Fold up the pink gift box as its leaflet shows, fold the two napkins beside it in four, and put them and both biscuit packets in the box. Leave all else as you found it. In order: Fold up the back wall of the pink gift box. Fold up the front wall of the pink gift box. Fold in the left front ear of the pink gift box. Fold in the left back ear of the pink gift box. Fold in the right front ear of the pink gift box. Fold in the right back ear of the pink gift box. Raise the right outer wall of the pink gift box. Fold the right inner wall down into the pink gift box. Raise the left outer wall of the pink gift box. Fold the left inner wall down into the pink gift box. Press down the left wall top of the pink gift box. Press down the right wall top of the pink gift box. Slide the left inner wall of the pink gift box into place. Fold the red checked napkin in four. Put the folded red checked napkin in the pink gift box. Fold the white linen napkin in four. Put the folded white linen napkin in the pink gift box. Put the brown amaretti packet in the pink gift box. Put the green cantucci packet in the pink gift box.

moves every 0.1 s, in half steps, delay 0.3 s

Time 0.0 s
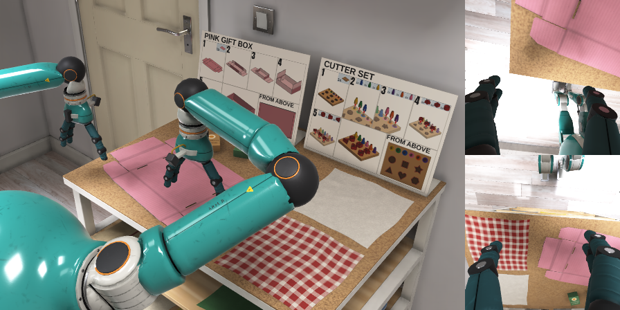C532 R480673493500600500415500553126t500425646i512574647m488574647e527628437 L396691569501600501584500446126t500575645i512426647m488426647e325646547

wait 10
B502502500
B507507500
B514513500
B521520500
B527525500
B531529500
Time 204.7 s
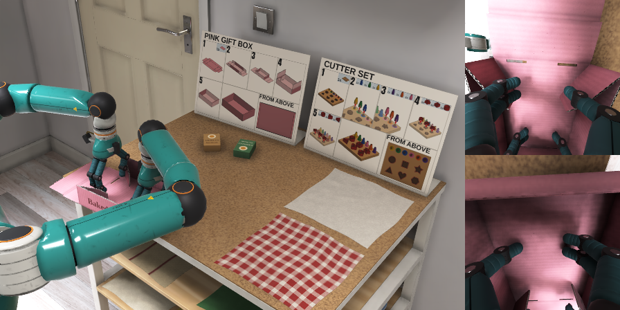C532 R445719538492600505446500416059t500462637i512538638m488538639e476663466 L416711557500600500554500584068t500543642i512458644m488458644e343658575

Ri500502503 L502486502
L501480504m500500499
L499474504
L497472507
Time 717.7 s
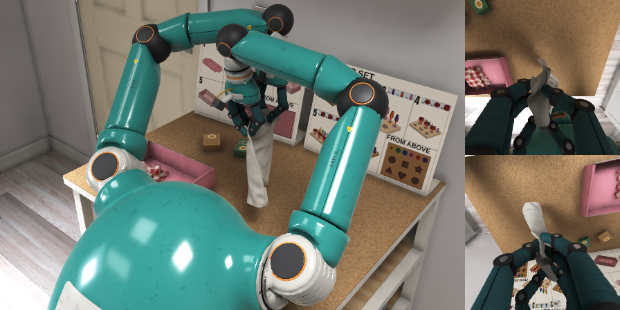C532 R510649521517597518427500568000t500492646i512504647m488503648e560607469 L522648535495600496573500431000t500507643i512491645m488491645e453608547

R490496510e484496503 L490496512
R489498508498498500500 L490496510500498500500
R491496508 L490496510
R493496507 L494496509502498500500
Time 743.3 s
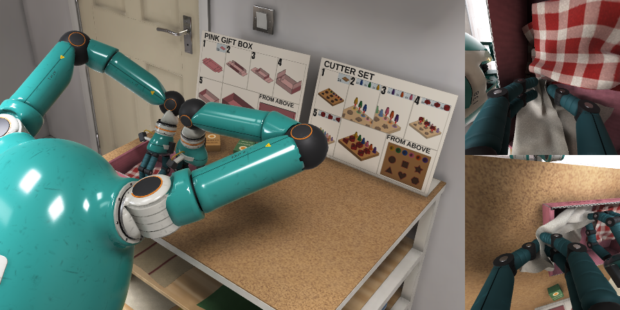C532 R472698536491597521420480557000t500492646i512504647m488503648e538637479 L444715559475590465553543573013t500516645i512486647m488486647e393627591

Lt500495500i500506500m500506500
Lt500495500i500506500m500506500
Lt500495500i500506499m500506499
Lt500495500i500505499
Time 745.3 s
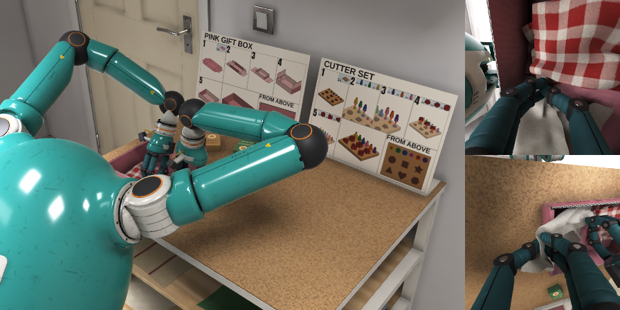C532 R472698536491597521420480557000t500492646i512504647m488503648e538637479 L444715559475590465553543573000t500504646i512500646m488498647e393627591

hold
hold
hold
hold
hold
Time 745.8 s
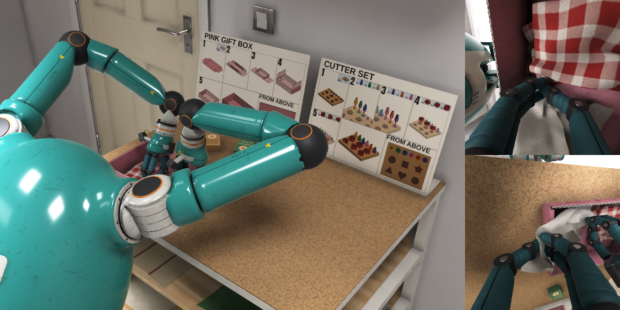C532 R472698536491597521420480557000t500492646i512504647m488503648e538637479 L444715559475590465553543573000t500505646i512499647m488498647e393627591

hold
hold
hold
hold
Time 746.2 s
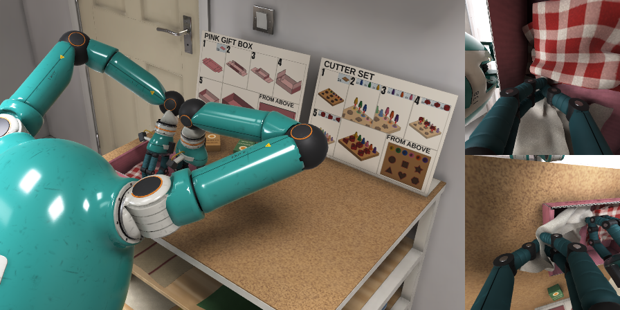C532 R472698536491597521420480557000t500492646i512504647m488503648e538637479 L444715559475590465553543573000t500505646i512499647m488498647e393627591

L500498500502500500500
L500494500504500497500
L500490502505500497500t500493496i500504498m500506497
L500490502505500497500t500498498i500499499m500501498
L502490502505500497500t500507500i500490500m500491499
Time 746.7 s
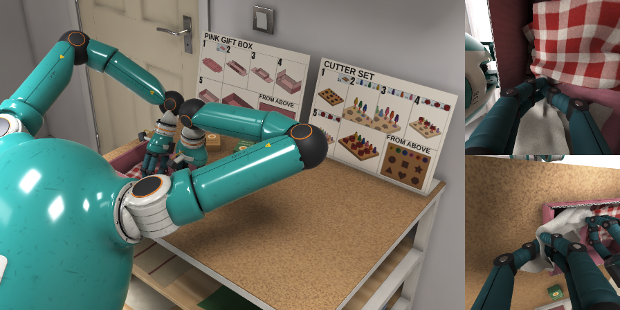C532 R472698536491597521420480557000t500492646i512504647m488503648e538637479 L444714559475590465553543574000t500505646i512499647m488498647e393627591

L502492502507500495500t500503500i500495500m500496499
L503492504511500492500t500511500i500487500m500489500
L501494504511500492500t500505500i500494500m500495500
L503496504513500491500t500509500i500490500m500490500
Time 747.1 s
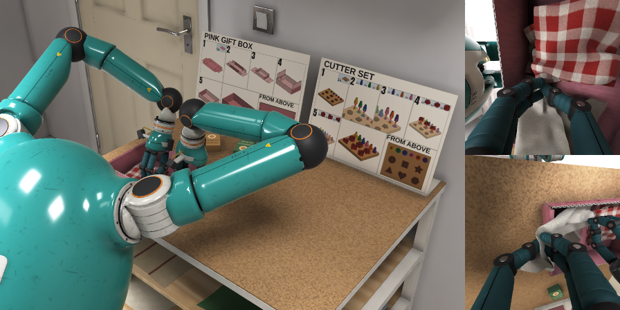C532 R472698536491597521420480557000t500492646i512504647m488503648e538637479 L444712559478593469554538575000t500508645i512494646m488494646e392624590

L501498504513500491500t500503500i500496500m500496500
L503496505514500489500t500507500i500493500m500492500
L501498506512500489500t500504500i500496500m500496500
L501498506511500492500t500507500i500493500m500493500
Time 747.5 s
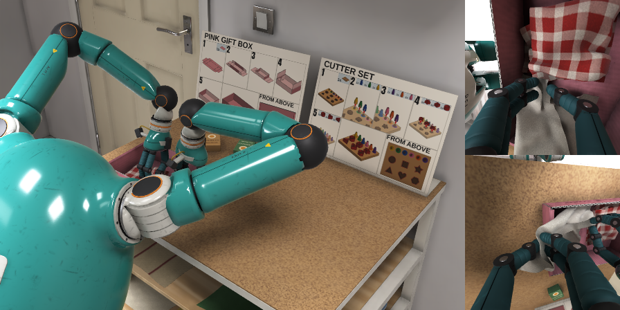C532 R472698536491597521420480557000t500492646i512504647m488503648e538637479 L445711560484596478556528578014t500516645i512485646m488485646e390620589

L501498506511500494500t500504500i500496500m500496500e495492497
L503498504511500494500t500505500i500495500m500495500
L501500504509500494500t500504500i500496500m500496500e493502504
L501500504507500495500t500504500i500496500m500496500
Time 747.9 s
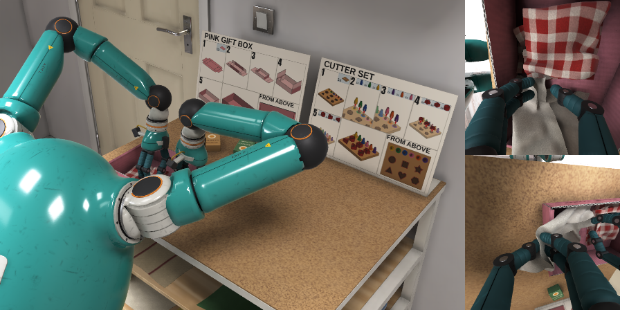C532 R472698536491597521420480557000t500492646i512504647m488503648e538637479 L445711562491599486557517580027t500522645i512479646m488479646e388616587

L501500504505500497500e493506507
hold
hold
hold
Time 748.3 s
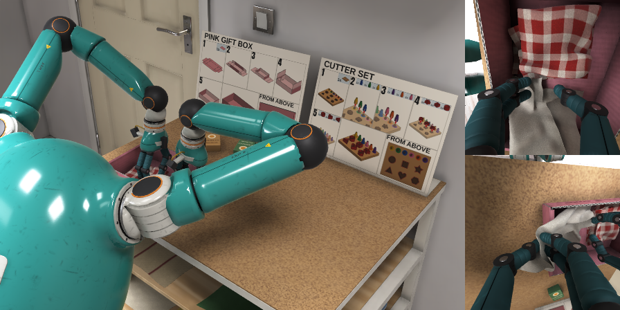C532 R472698536491597521420480557000t500492646i512504647m488503648e538637479 L446711563495600493558509581036t500527646i512474646m488474646e387616587

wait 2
L502500500496500503500
L502500500493500504500t500499500
L502502500491500506500t500496499i500503500m500503500
L504500501489500508500t500498500i500502500m500502500
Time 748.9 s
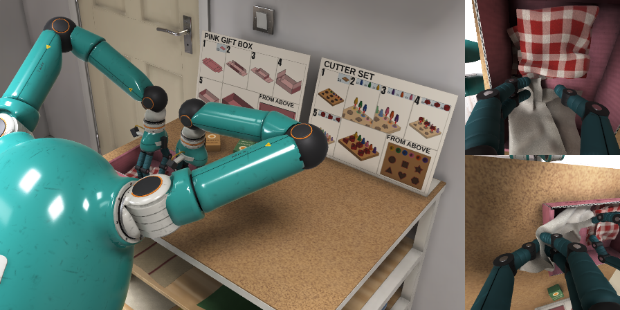C532 R472698536491597521420480557000t500492646i512504647m488503648e538637479 L446711563495600493558508581038t500528646i512473646m488473646e386616588

L504500499489500508500t500497500i500502500m500502500
L502502500487500509500t500499500
L502502502485500509500t500497500i500502500m500502500
L504502501484500511500t500500501i500499500m500499500
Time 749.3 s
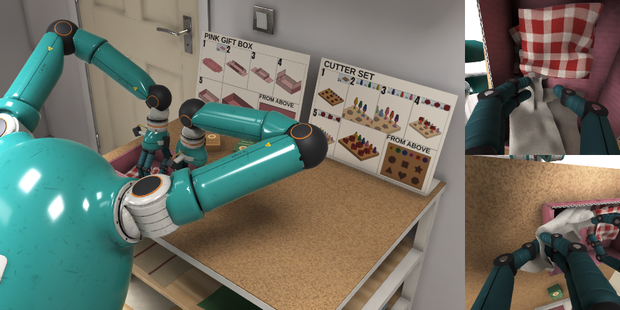C532 R472698536491597521420480557000t500492646i512504647m488503648e538637479 L446711563491599487557516580034t500526645i512475646m488475646e387619589

L504500501482500514500t500497500i500502500m500502500
L504502499482500514500t500499500i500502500m500502500
L502504500480500514500t500496499
L502506502478500515500t500499500i500502500m500502500
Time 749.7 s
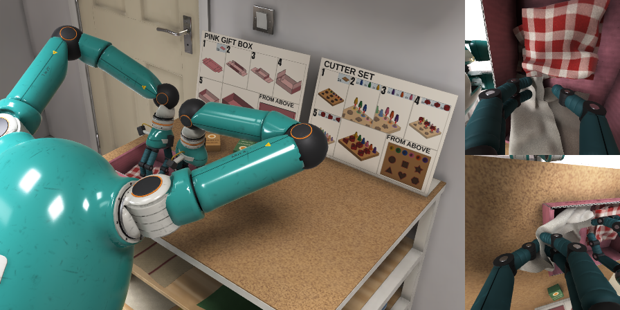C532 R472698536491597521420480557000t500492646i512504647m488503648e538636479 L447711562484596477556528578031t500524645i512476646m488476646e390624591

L502510502478500515500t500497499
L500514500480500514500t500494498i500504499m500504499
L498512498482500514500t500499500i500501500m500501500
L497510496486500511500t500497499i500503499m500503499
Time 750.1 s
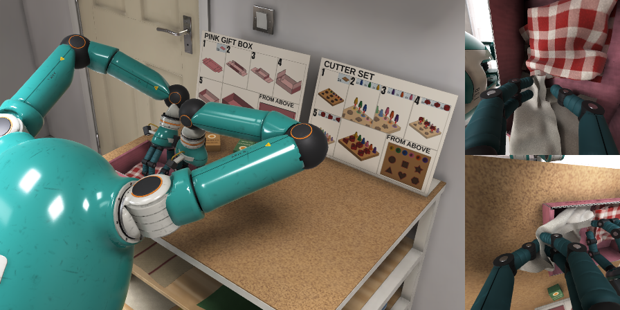C532 R472698536491597521420480557000t500492646i512504647m488503648e538636479 L447711562474589463552546572027t500521645i512478646m488478646e394631593

L496506493t500501501i500500501m500500501
L494504489t500497500i500503500m500503500
L492502489t500503501i500500501m500500501
L492502489
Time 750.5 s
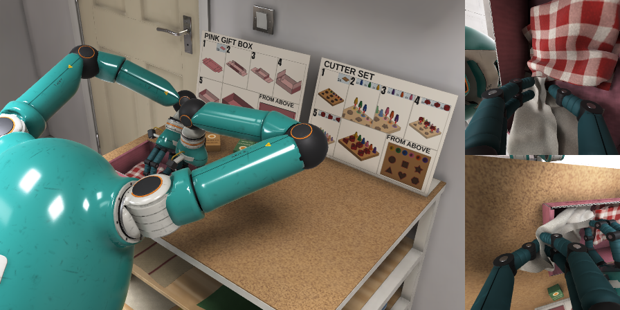C532 R472698536491597521420480557000t500492646i512504647m488503648e538636479 L446714562465580451547560565021t500518644i512480646m488480646e397639594

L494500491
L496500493
L496500493
L496500493
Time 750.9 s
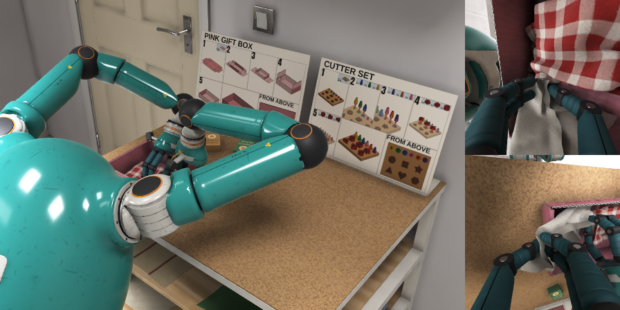C532 R472698536491597521420480557000t500492646i512504647m488503648e538637479 L445714559465580451546560565021t500519645i512481647m488481647e397639594

L497500495
L497500496
L497500496
hold
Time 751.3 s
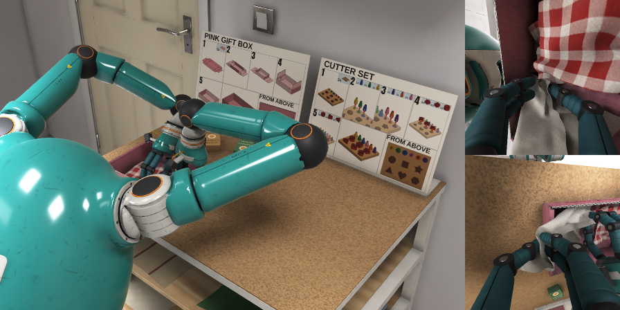C532 R472698536491597521420480557000t500492646i512504647m488503648e538637479 L444714558465580451546560565023t500520645i512481647m488481647e396638594

hold
hold
L498500498507500495500t500496500i500505500m500505500e493478495
L497502496516500489500
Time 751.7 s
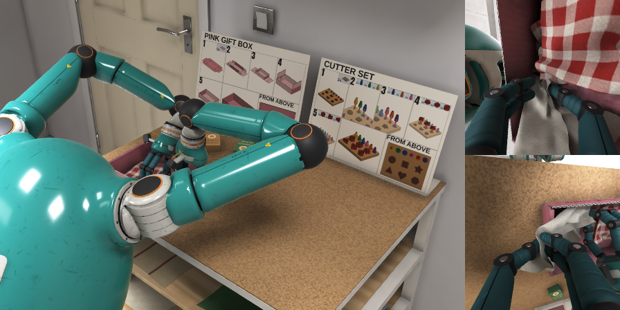C532 R472698536491597521420480557000t500492646i512504647m488503648e538637479 L444714557465580451546560565023t500520645i512481647m488481647e396638594

L497502496522500485500t500496500i500505500m500505500
L500504500523500483500t500496500i500506500m500505500
L501506504520500486500t500496500i500505500m500505500
L503506504514500489500t500496500i500506500m500505500
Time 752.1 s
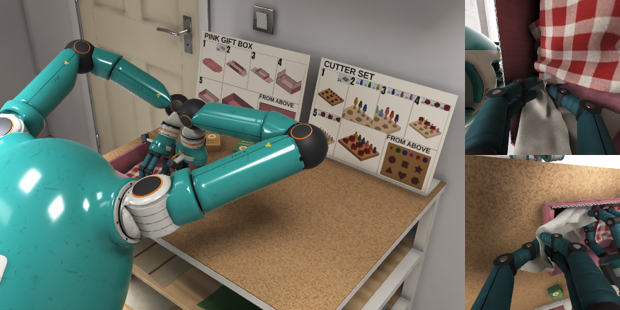C532 R472698536491597521420480557000t500492646i512504647m488503648e538637479 L443715557469585457550552569016t500517645i512485647m488485647e395634593

L503504504509500494500t500496501i500506500m500506500
L505504505t500496501i500506500m500506500
Lt500495500i500506500m500506500
Lt500494500i500506500m500506500
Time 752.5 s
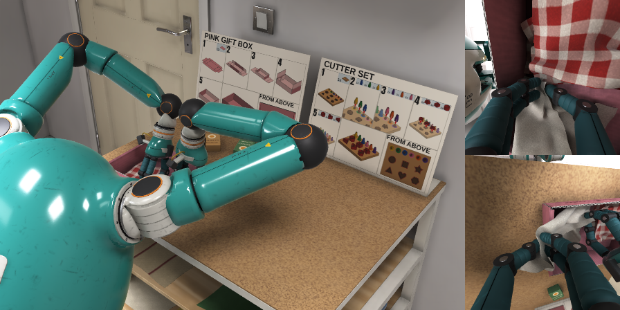C532 R472698536491597521420480557000t500492646i512504647m488503648e538637479 L444716557478593469554538575006t500513645i512490647m488490647e392628592

L500500502t500494499i500506499m500506499
Lt500495499i500505499
Lt500492497i500507497m500507497
Lt500487494i500511495m500511495
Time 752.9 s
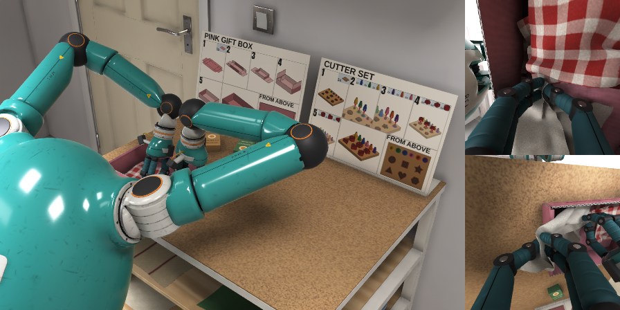C532 R472698536491597521420480557000t500492646i512504647m488503648e538637479 L444717558478593470554537576000t500509647i512495648m488494648e392628592

Lt500483491i500514493m500514493
hold
Lt500485492
Li500510495
hold
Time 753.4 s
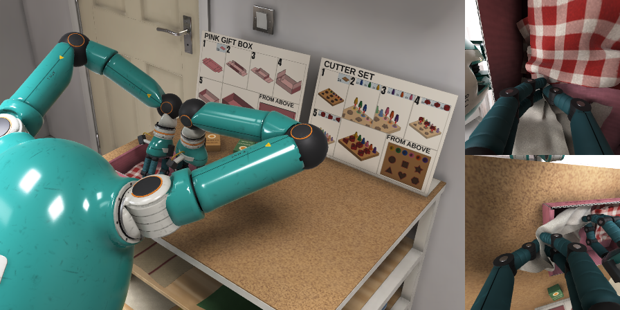C532 R472698536491597521420480557000t500492646i512504647m488503648e538637479 L444717558478593470554537576000t500508646i512499647m488496647e392628592

hold
L502496502
L502494502502500498500
L505492503504500497500t500485493
L505492503504500497500
L505492505505500497500
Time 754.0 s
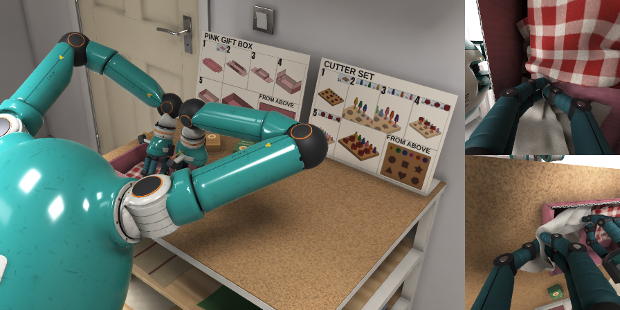C532 R472698536491597521420480557000t500492646i512504647m488503648e538637479 L445716558478593470554537576000t500507646i512500646m488496647e392628592

L505492507505500495500
L507492507507500495500
L510492508511500492500
L512494510513500491500
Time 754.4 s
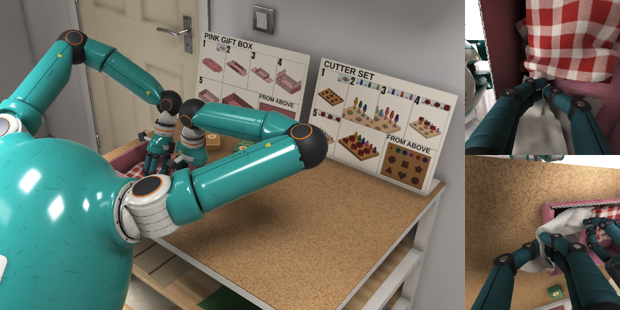C532 R472698536491597521420480557000t500492646i512504647m488503648e538637479 L446714560481595474555533577000t500507646i512500646m488496647e392626591

L513494512515500491500
L515496511514500489500
L515496513514500489500
L513496514516500489500
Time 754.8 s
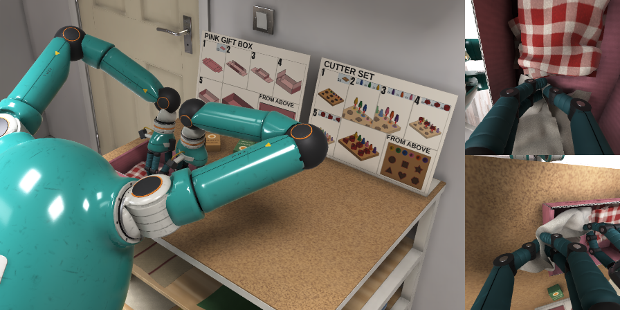C532 R472698536491597521420480557000t500492646i512504647m488503648e538637479 L448713562486597481557523579000t500507646i512500646m488496647e391623590

L510498510516500489500
L510500508516500489500
L510502510516500489500
L510502510516500489500
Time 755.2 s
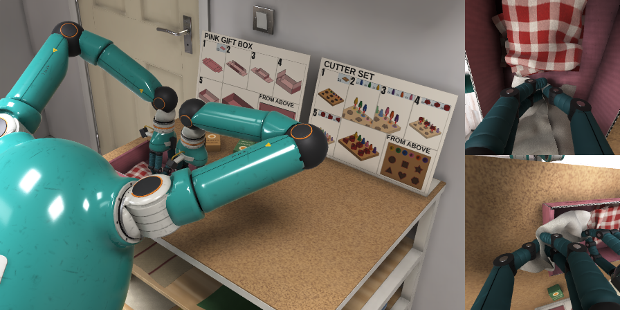C532 R472698536491597521420480557000t500492646i512504647m488503648e538637479 L451712565495600493558509581000t500507646i512500646m488496647e391620588

L509502506514500489500e501492494
L507502507513500491500e500500500
L505504505511500492500e498502502
L505502505509500492500
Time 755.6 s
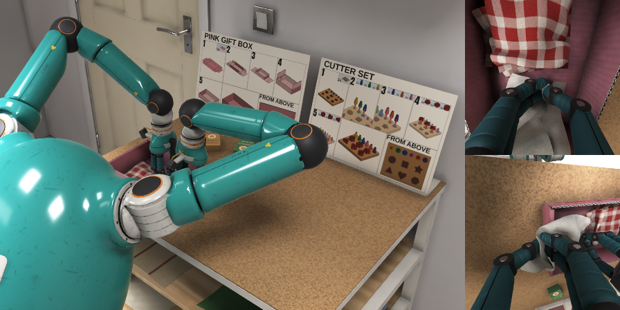C532 R472698536491597521420480557000t500492646i512504647m488503648e538637479 L454713567503600505558494581000t500507646i512500646m488496647e391616585

L505502503507500495500e499504504
L505502503507500495500
L503504504507500495500e497508507
hold
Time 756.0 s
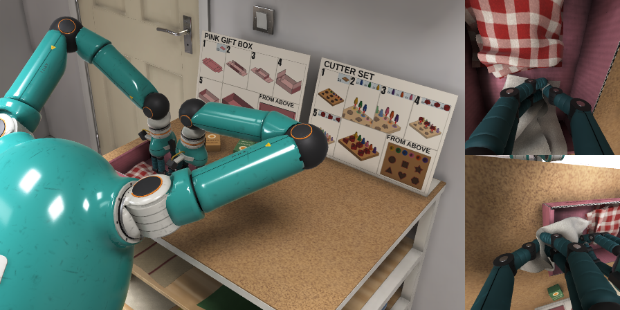C532 R472698536491597521420480557000t500492646i512504647m488503648e538637479 L455713568509599512557485581000t500507646i512500646m488496647e391616585

hold
hold
hold
hold
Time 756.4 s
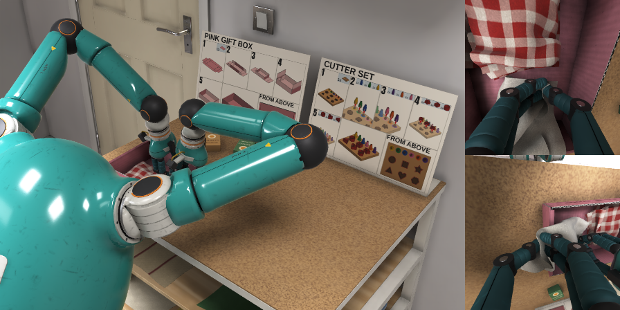C532 R472698536491597521420480557000t500492646i512504647m488503648e538637479 L456713569512598516557480580000t500507646i512500646m488496647e391617586

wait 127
L501506504505500497500
L502512508509500494500
L500512508511500494500
L500508508511500492500i500509495e501506504
L504502511t500490495i500505497m500508496
L507498513t500496498i500498499m500502498
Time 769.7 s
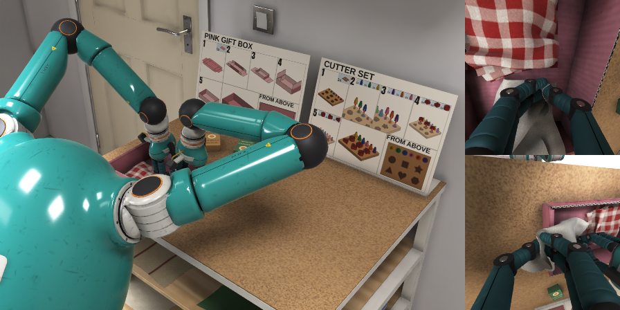C532 R472698536491597521420480557000t500492646i512504647m488503648e538637479 L456715570514597519556477579000t500507646i512500646m488496647e392617586

L508496511t500508499i500486500m500490499
L505498505t500502499i500493500m500497499
L505498505t500511500i500486501m500488500
L505498505i500491500m500492500
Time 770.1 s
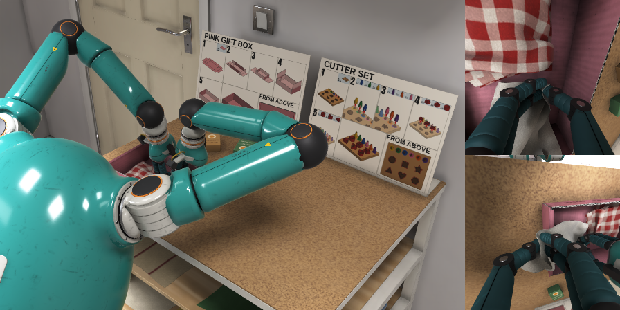C532 R472698536491597521420480557000t500492646i512504647m488503648e538636479 L457715572517596524555471578000t500507646i512499646m488495647e391618587

L503496504t500506500i500493500
L500492502t500503500m500497500
L500484502t500501500
L500480500t500502500i500499500m500498500
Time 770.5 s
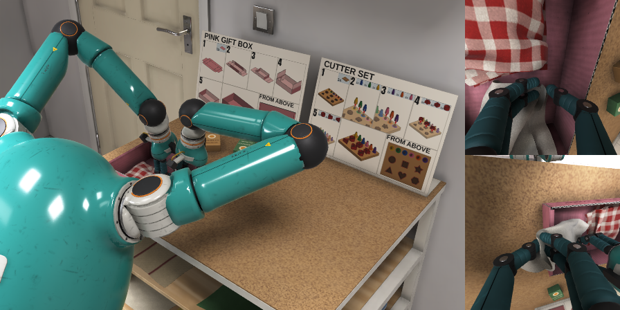C532 R472698536491597521420480557000t500492646i512504647m488503648e538636479 L458715574517596524555471578014t500516645i512485647m488486646e391618587

L500478498t500501500i500499500
L500478498t500502500i500498500m500498500
L500476498500504502500
L500476498500508502500t500503500i500497500m500497500
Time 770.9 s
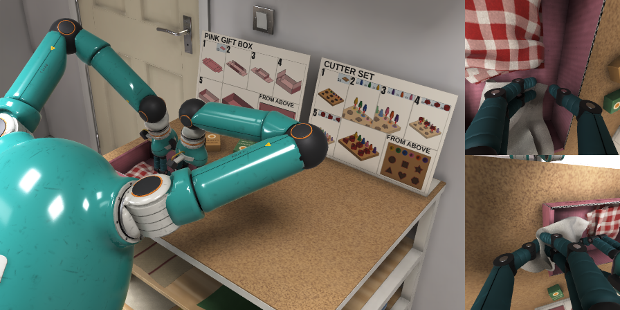C532 R472698536491597521420480557000t500492646i512504647m488503648e538636479 L458712574517596524555471578020t500519645i512483646m488483646e390617587

L499476496499514504500t500502500m500498500
L500474492497520507500t500503500i500496500m500497500
L504472489497522507500
L506474489499524506500t500504500i500496500m500496500e494512509
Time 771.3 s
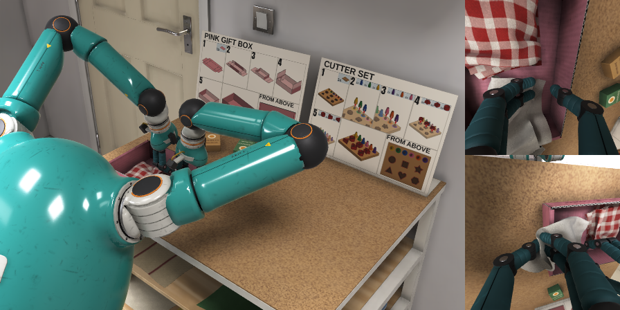C532 R472698536491597521420480557000t500492646i512504647m488503648e538636479 L458707573517596523558471576024t500521645i512481646m488480646e388615586

L508474488498526509500
L510476490498528509500t500504500i500496500m500496500
L514474489498530509500
L515474491496532511500t500503500i500496500m500496500
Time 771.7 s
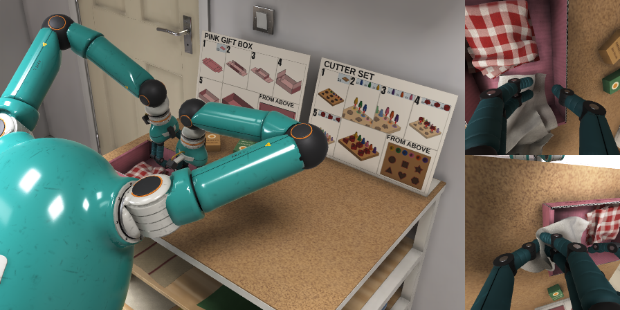C532 R472698536491597521420480557000t500492646i512504647m488503648e538637479 L459701571516597519571475566031t500524645i512477646m488477647e386615587

L519474492496532511500
L523474491496534511500t500504500i500496500m500496500
L523476491498534511500
L525478491498536511500t500504500i500497500m500496500
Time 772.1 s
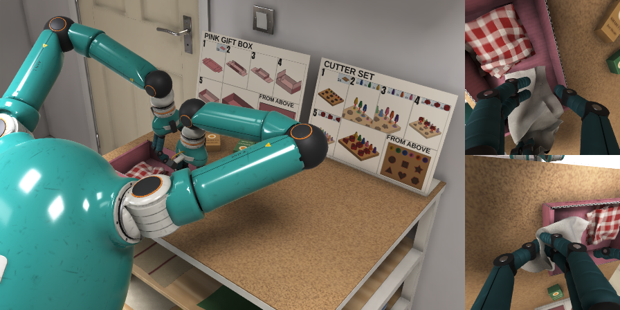C532 R472698536491597521420480557000t500492646i512504647m488503648e538637479 L461695569512598514585482549038t500528645i512473647m488473647e387616587

L526480489496536509500i500497500
L528482486496534511500t500504500i500496500m500496500
L528486486498534511500
L528490486498534511500t500504500i500496500m500496500
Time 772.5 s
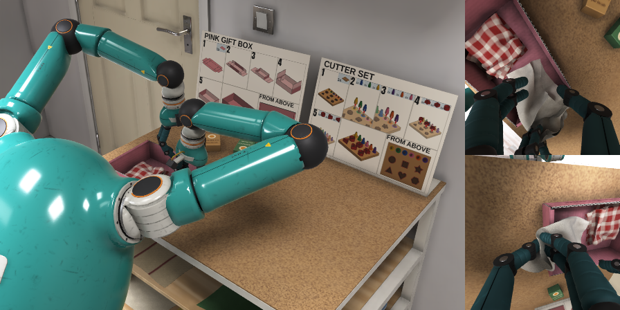C532 R472698536491597521420480557000t500492646i512504647m488503648e538637479 L466690567507599509596491525046t500532645i512469647m488469647e392618586

L528496486498534509500
L527498484496532509500t500503500i500497500m500496500
L525500483498530509500e536506478
L527500482498528509500t500503500i500497500m500497500
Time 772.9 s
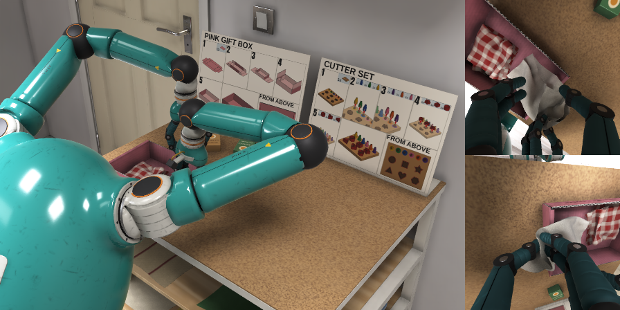C532 R472698536491597521420480557000t500492646i512504647m488503648e538637479 L472687564501600506600499500054t500536645i512465647m488466647e400620584

L525500481498526509500
L525502483498526509500t500503500i500497500m500497500
L523500483499524506500m500498500
L521500484499520506500t500502500i500498500m500498500
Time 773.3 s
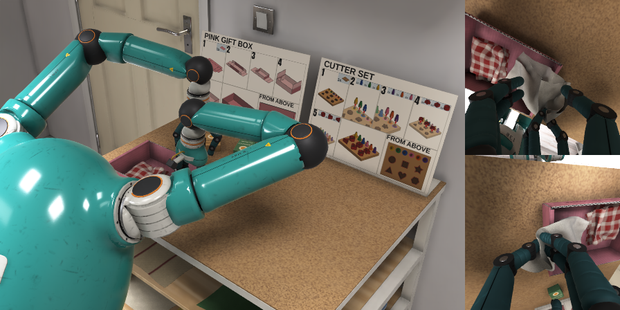C532 R472698536491597521420480557000t500492646i512504647m488503648e538637479 L477686560495600504597506476060t500539645i512463647m488462647e409622579

L522500485499518504500i500498500
L520500486499518504500t500502500i500498500m500498500
L518500486499516504500
L518500486499516504500t500502500i500498500m500498500
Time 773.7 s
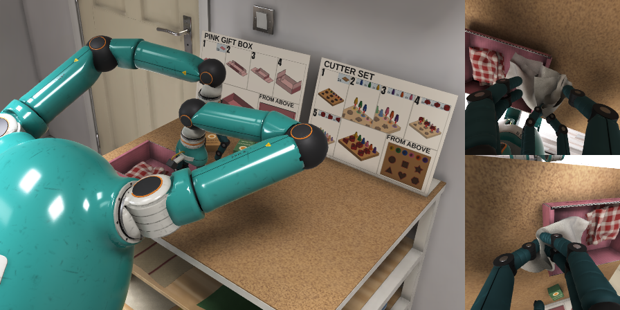C532 R472698536491597521420480557000t500492646i512504647m488503648e538637479 L482687556490599504591511459065t500541645i512460647m488460647e416625575

L516500487499514504500
L514500487499512504500
L509500492498508502500
hold
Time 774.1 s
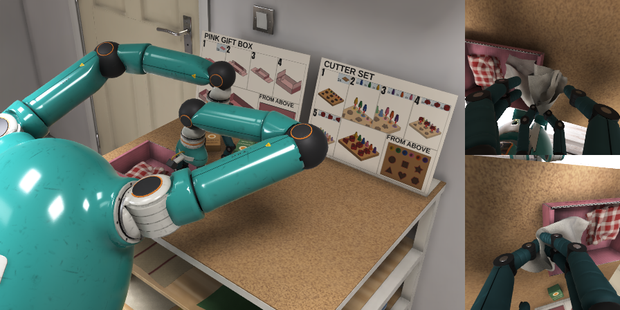C532 R472698536491597521420480557000t500492646i512504647m488503648e538637479 L486687553487599504584514448068t500543645i512458646m488458647e422627570

hold
L502504498502500502500t500501500i500499500m500499500
L505510495505500505500t500502500i500498500m500498500
L508512490506500509500
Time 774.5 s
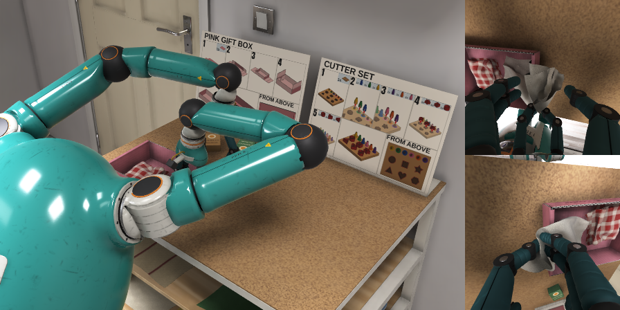C532 R472698536491597521420480557000t500492646i512504647m488503648e538637479 L488686551485599504580515442070t500544645i512457646m488457647e424629567

L508514490506500509500t500503500i500497500m500497500
L506516491508500509500t500502500i500498500
L506520491508500511500t500502500i500497500m500497500
L508522490509500513500i500498500
